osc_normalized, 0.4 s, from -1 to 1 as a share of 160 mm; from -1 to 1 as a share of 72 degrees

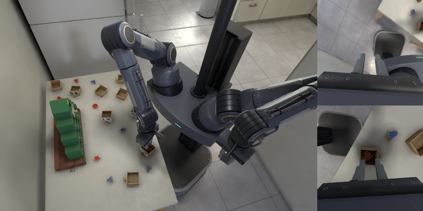R 335 21 81, -1 5 -100, 97 23 0, 24. L 235 324 294, 0 0 -100, 0 -100 0, 25. Base. Camera 661 361 1012, -45 -41 -80, -73 68 7

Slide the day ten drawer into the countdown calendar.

[0.114, 0.018, 0.006, 0.113, 0.066, 0.381, 0.45, 0.002, -0.001, 0.000, 0.000, 0.000, 0.000, 0.55, 0.000, 0.000, 0.000]
